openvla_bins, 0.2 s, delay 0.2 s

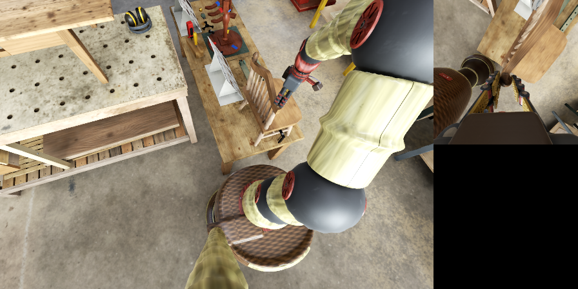R 289 -200 830, -3 32 95, 60 -75 28, 28. Base. Camera 1236, 0 -36 -93

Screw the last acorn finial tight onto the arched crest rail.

128 129 131 128 128 128 0 128 128 128
